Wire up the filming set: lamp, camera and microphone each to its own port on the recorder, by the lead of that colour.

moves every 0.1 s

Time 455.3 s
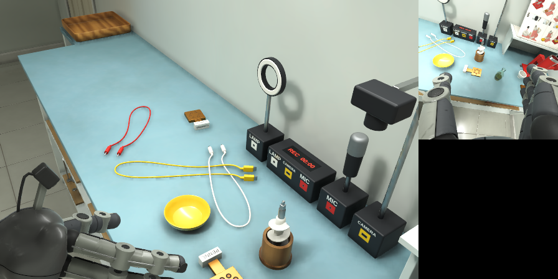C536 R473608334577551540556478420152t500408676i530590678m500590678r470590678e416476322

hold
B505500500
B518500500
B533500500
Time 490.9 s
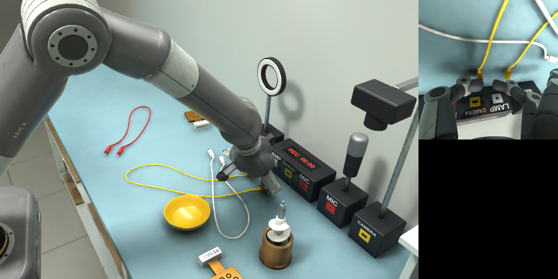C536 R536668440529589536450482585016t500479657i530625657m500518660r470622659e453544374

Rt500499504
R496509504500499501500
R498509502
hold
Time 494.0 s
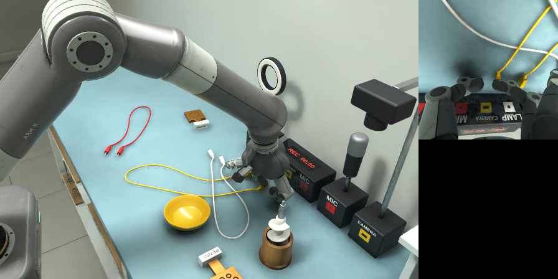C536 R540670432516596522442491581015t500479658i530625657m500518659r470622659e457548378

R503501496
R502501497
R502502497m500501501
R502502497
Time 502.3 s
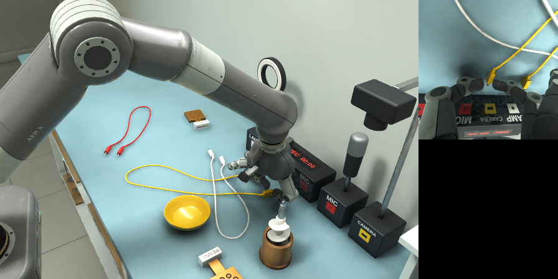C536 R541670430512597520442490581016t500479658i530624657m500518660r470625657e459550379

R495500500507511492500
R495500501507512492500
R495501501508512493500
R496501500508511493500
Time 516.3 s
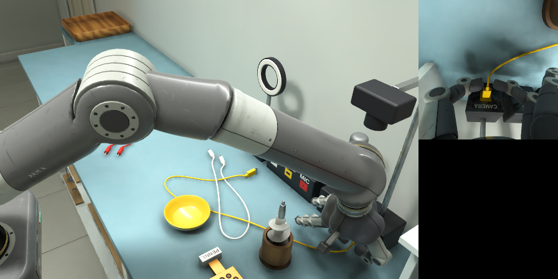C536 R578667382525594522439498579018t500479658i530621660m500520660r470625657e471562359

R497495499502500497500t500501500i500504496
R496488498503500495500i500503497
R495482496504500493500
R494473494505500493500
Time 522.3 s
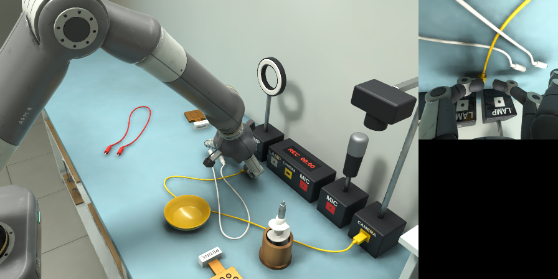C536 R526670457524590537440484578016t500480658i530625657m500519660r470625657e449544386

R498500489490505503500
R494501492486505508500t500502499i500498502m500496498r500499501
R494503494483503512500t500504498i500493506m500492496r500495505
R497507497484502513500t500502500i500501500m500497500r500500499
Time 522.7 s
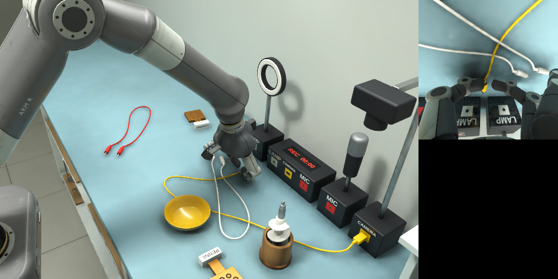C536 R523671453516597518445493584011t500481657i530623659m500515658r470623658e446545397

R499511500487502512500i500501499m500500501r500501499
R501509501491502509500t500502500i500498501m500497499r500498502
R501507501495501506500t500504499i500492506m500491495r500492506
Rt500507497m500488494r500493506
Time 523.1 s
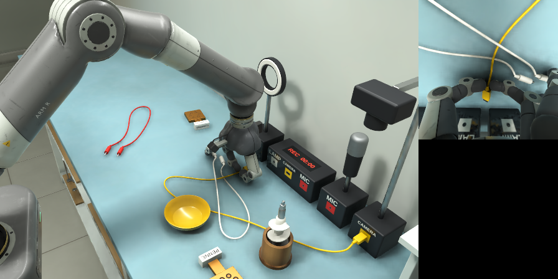C536 R523674453502600504448498585003t500484656i530620661m500511657r470620661e451553404

R500500500i500492506r500492506
Ri500492506m500493497r500492506
Rt500506498i500492505m500492496r500492506
Ri500492505m500491496r500492505
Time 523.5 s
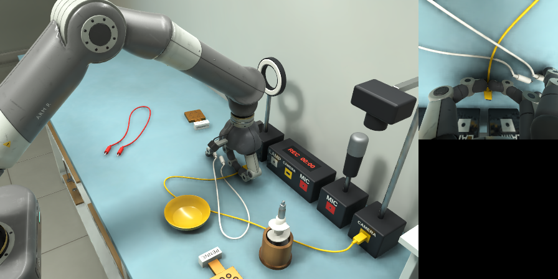C536 R523674453501600505448497585000t500486656i530615664m500510657r470614666e451554404

R501501498499500500500t500506498i500492505m500490496r500492505
R501502498t500506497i500492505
Rt500507497i500492505m500489495r500492505
Ri500492505r500492505
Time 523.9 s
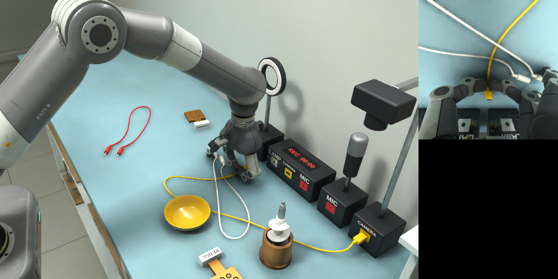C536 R523674453500600505448496585000t500487656i530612666m500509658r470611668e451554404

R501501498i500492505r500492505
R501499498t500508497i500492505m500489494r500492505
R501498498
R501497499i500492505r500493504
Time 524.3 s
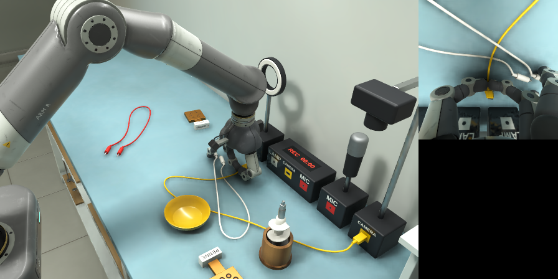C536 R523673453500600505448496585000t500487657i530608669m500509659r470607671e451553403

R501495499i500492504m500488494
R501493499i500492504r500495503
R500488500t500506496i500493504m500489494r500496502
R500484500t500504498i500495503m500493497
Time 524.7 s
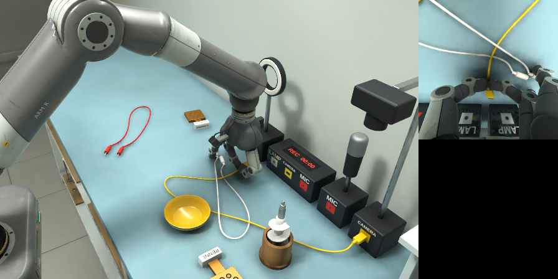C536 R523670453501600504448497585000t500487658i530599674m500510659r470600674e450552403

R500485500i500495503m500494497r500498501
R500490500r500498501
Rt500504498m500494497
hold
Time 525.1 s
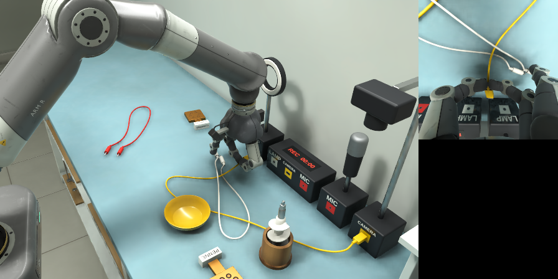C536 R523665453501600504448497585000t500487658i530594677m500510660r470598675e449550402

R500500500
hold
R500501500
R500505500500500502500
R500509500499500504500
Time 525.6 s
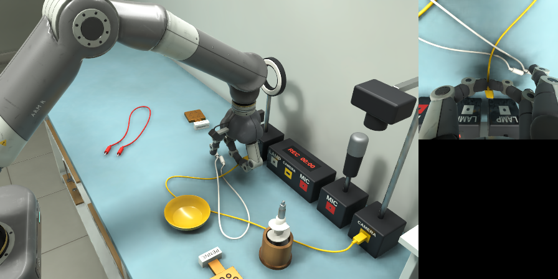C536 R523666453500600504448497585000t500487658i530594677m500510660r470598676e449551403

R501513500499500505500
R500514500499500506500
R500511500
R500507500i500501499
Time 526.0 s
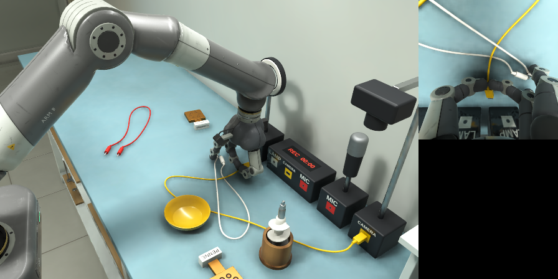C536 R523671453493600502448495585000t500487658i530594677m500510660r470598675e454557404

Rt500503499i500506497m500496498r500504498
R499502500499500500500t500500499i500517491m500500499r500515491
Rt500498500i500527483m500502500r500516490
Rm500502500r500521484
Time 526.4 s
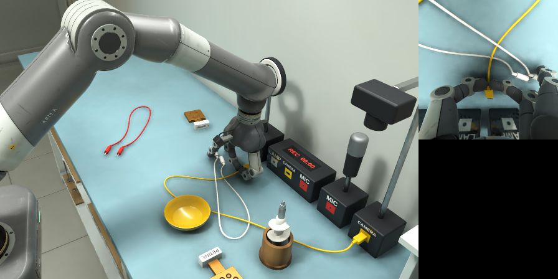C536 R523672453493600502448495585002t500486658i530611668m500511660r470610669e454557404

Ri500514489m500502500r500515489
R500499500500499500500m500501500r500510492
R500499500502496499500
R501499500504492498500
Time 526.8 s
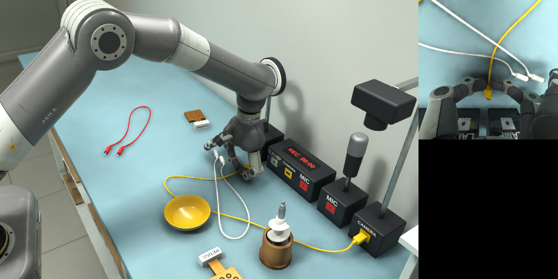C536 R523672453493600503446494584005t500485658i530624657m500513660r470624657e454556404

R501501500504490498500
R501503501503491499500t500504500m500496500
R500504501502494500500t500505500m500495500
R501504500501497500500t500505500m500495500
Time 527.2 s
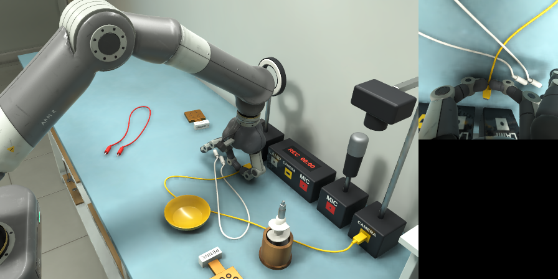C536 R523673453494600507436491576001t500487658i530624657m500511661r470625657e455556401

R501504500t500502499i500499501m500496498r500499501
R500503500t500505496i500494505m500490494r500494505
R500503500t500508495i500493506m500485491r500493506
Ri500492506m500485491r500492506
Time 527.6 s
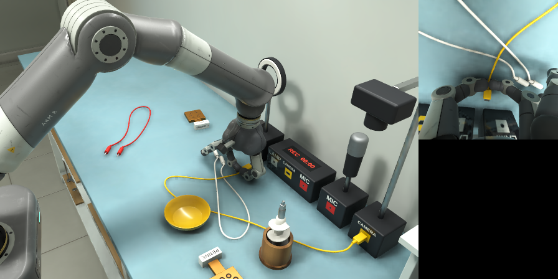C536 R523674453495600507435491575000t500489657i530620661m500510660r470620661e455556401

R500500500t500508496i500492506r500492506
R500499500i500492506r500492506
R500497500i500492505r500492505
R500494500i500492505r500492505
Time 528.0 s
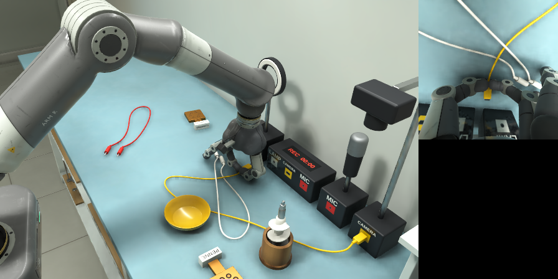C536 R523673453494600507435491575000t500489657i530610668m500510660r470610668e455556401

R500490500i500492505r500492505
R500487500t500506497i500492505m500489494r500492505
R500485500t500503498i500495503m500493496r500495503
R500484500t500503499i500502498m500494497r500502498
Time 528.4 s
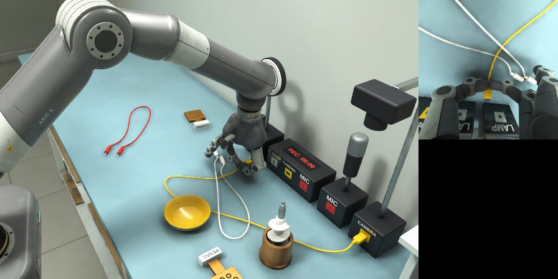C536 R523668453495600507435491575000t500489658i530601674m500510661r470601674e454554400

R500487500t500503498i500506496m500493496r500506496
R499492500
Rt500505497m500491495
hold
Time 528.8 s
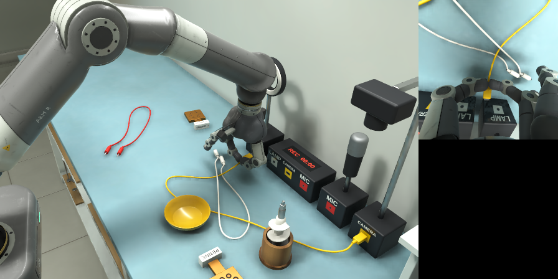C536 R523664453495600507435491575000t500488658i530606670m500510661r470607670e453552399

Ri500499501m500490494r500499501
Rt500506497i500497502m500489494r500497502
hold
Rt500507496i500496502m500488493r500496502
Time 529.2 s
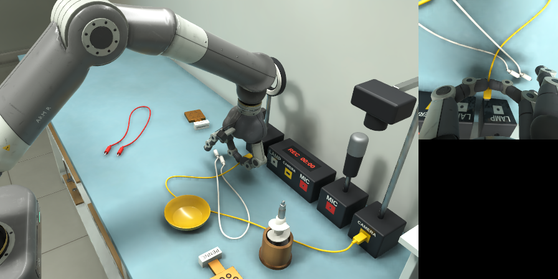C536 R523664453494600507435491575000t500489658i530604672m500510661r470604672e453553399

R501499499i500495502m500487492r500495502
R502496495i500495503r500495503e497498501
R504493490500501499500t500505498i500498501m500491495r500498501
R508491481499503497500t500503499i500504498m500494497r500504498
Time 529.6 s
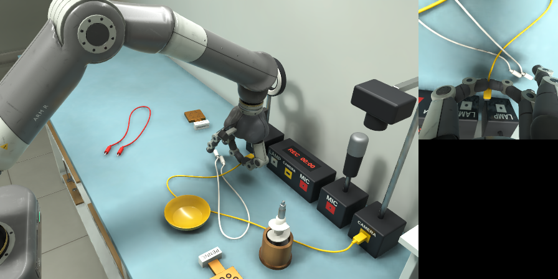C536 R525662450496600507436492576000t500488658i530600674m500510661r470600674e452551399

R513490471499504495500i500508496r500508496
R518494464499505494500t500503498i500509495r500509495
R519499462499506494500i500507495r500507495
R519507469499505494500i500505496r500505496
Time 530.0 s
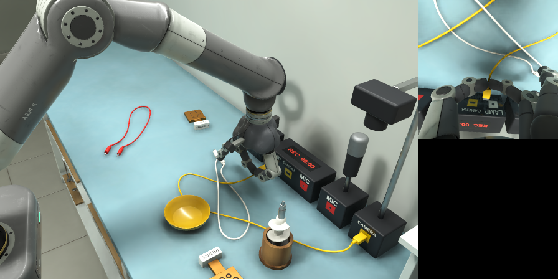C536 R532661435505600505442499581000t500488658i530609668m500510661r470609668e450547394

R519511479499504495500i500504498
R517511491i500503499r500503499
R515509500r500502499
R511506504
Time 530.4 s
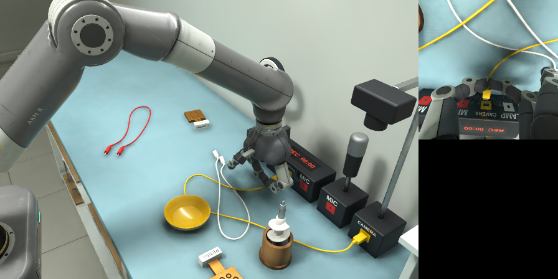C536 R539665432508600504444501583000t500488658i530613666m500510661r470613666e453550393

R507503504500500499500i500501499
R503501503
hold
hold
R500499500
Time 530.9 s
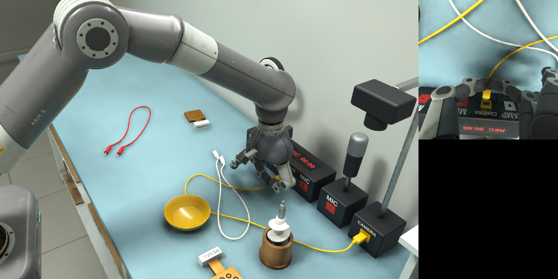C536 R541666433509600504444501583000t500488658i530614666m500510661r470613666e455552394

hold
hold
hold
R501499500500499500500
R503498501499498499500
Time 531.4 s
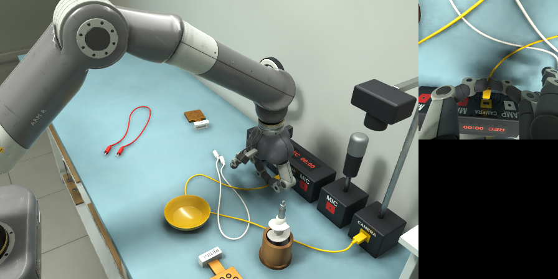C536 R541665433509600504443501582000t500488658i530614665m500510661r470613666e455552394

R504498502498497499500
R504498503498497499500
R504499502499498499500
R502500501
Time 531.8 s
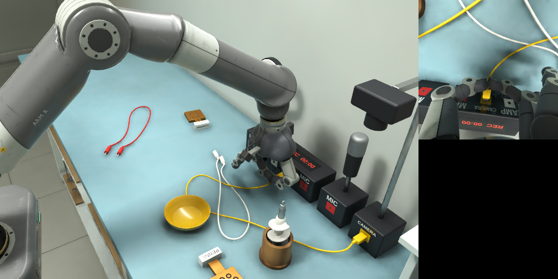C536 R543665434510599502440504580000t500488658i530614665m500510661r470613666e455552395

R501501501
R501502501
R502502501
R502502501
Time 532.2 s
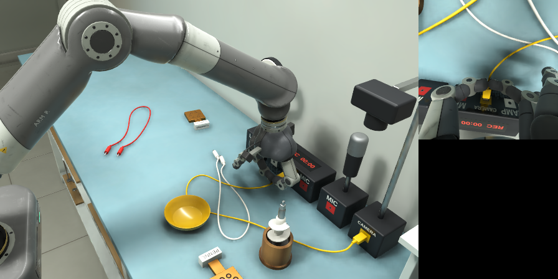C536 R544665434510599502440504580000t500488658i530614665m500510661r470613666e456553396

R502501501
R502500502t500504498i500498501
R502499502i500497502m500494496r500498501
R503498502i500496503m500493496r500496502
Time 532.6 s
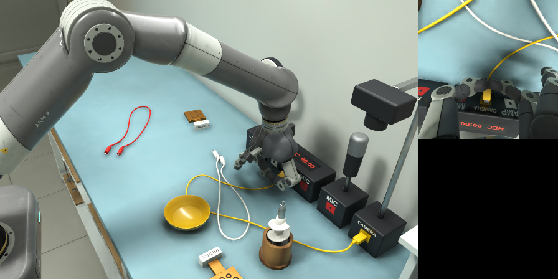C536 R544666434510599502440504580000t500489658i530612666m500509660r470612666e456554396

Rt500505497i500496503m500492495r500496503
Ri500495503m500491495r500496503
R503498502t500506496m500490494r500495503
Ri500496502r500495503
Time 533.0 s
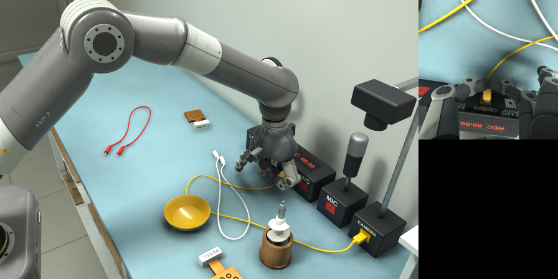C536 R544666434510599502440504580000t500489658i530607670m500509660r470607670e456554396

R500500500500500500500t500507496i500495502m500489493r500495503
R500499500i500495503m500488493r500495503
Rt500508495i500495503r500495503
Ri500495503m500487492r500495502
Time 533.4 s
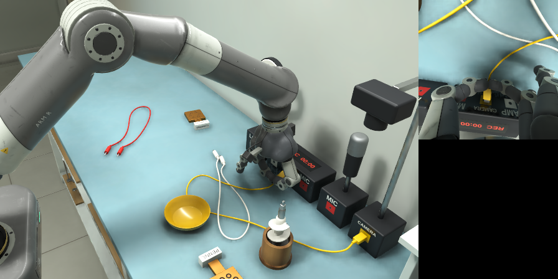C536 R544666434510600502440504580000t500489658i530601673m500509660r470601673e456554396

Rt500509495i500495502m500486492r500495502
hold
R500499500500499499500i500497501r500498501
R499499499
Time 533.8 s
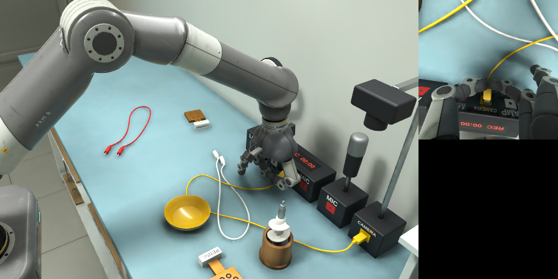C536 R544666434510599502440504580000t500489658i530596675m500509661r470596675e456554396

R497498499499500500500t500508495m500487492r500498501
R497498498495501503500t500505497i500498501m500491495r500498501
R497499498491500505500t500504497m500493496
R498499498487500507500t500505497i500499501m500492495
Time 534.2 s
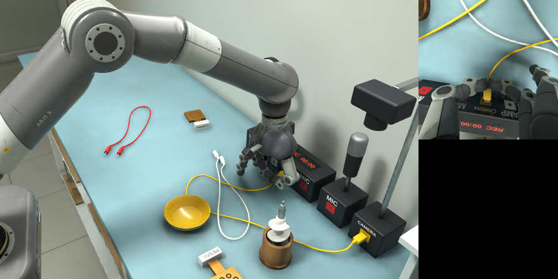C536 R543665434507600496440508579000t500489658i530594676m500509661r470595676e456556398

R499499498485501507500t500506497m500491495
R500499500488501506500t500507496m500490494
R500499500492500504500m500488493
R500499498495500502500t500508495
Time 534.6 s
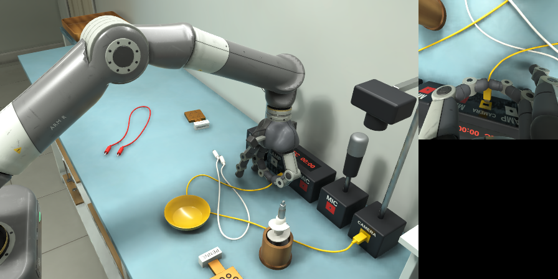C536 R542664433498598479439516578000t500489658i530594677m500509661r470594676e460565406

hold
hold
Rt500505497m500491495
Rt500504497m500493496
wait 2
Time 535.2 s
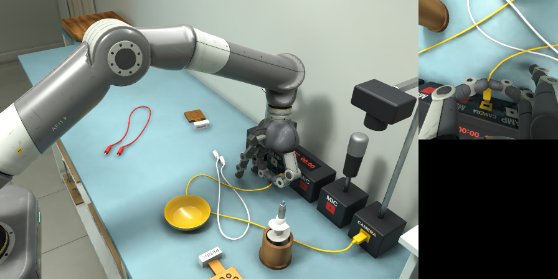C536 R542664432497597477439517577000t500489658i530594677m500509661r470594676e460566407

R501499501
R502498502
R503497502
R503497502500500501500
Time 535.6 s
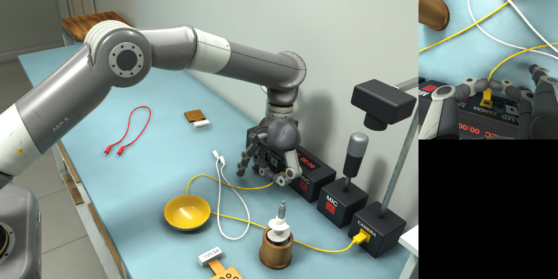C536 R543663433497597477439517578000t500489658i530594677m500509661r470594676e461567407

R502500501
R502502501
R501502501
R502502500
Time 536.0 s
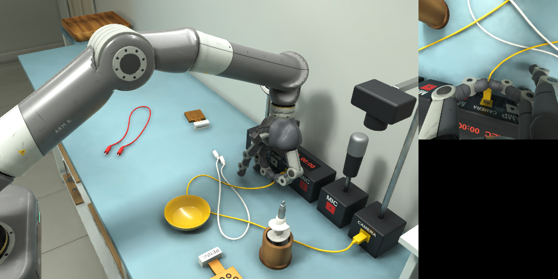C536 R544664434496597477439516577000t500489658i530594677m500509661r470594676e462568407

R502502500
R502501501
hold
R502500501t500505497m500492495
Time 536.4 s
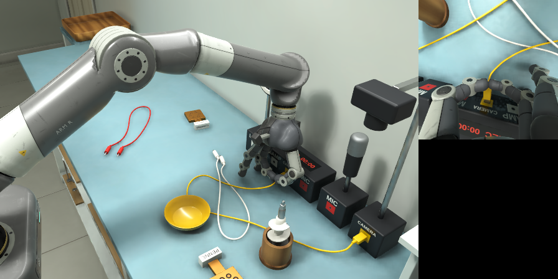C536 R544665434496597477439516578000t500489658i530594677m500509661r470594676e462569408

R503500502t500506497m500491495
R503500502t500507496m500490494
R500500500t500508495m500488492
hold
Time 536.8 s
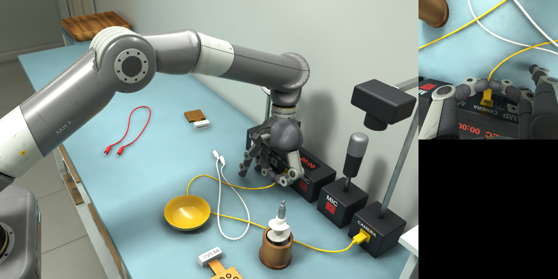C536 R545665434497597477439516577000t500489658i530594677m500509661r470594676e462570408

hold
hold
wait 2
R500499504502502498500t500510494i500501499m500484490r500501499
R500497507503503496500t500514491i500502499m500478485r500502499
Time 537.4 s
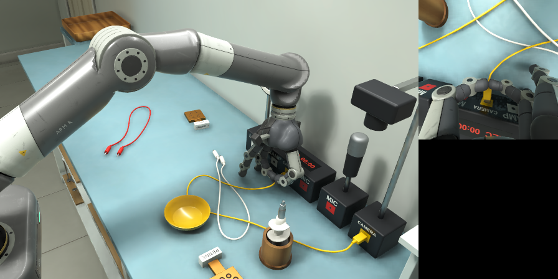C536 R544665434497597478440516578000t500489658i530594677m500509661r470594676e462569407

R502496507504501494500t500515490i500501499m500477484r500501500
R503498505505499493500m500476483
R504498505507498492500
R505497505506497492500
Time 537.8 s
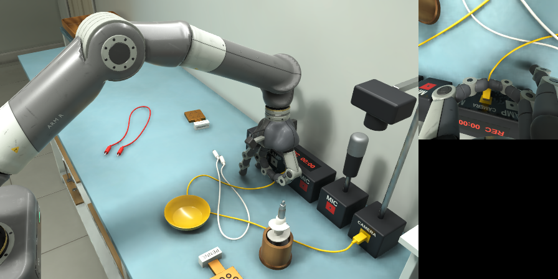C536 R545665435506599484442516580000t500489659i530595676m500509661r470596676e458561405

R506496506504497495500
R507496507
R508496507501498498500
hold
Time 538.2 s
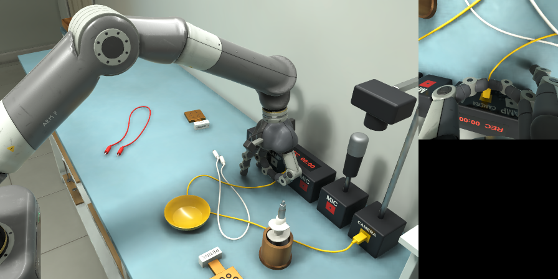C536 R545665436510599487441516579000t500489659i530595676m500509661r470595676e457559404

R504496505501499499500
hold
hold
R502498502
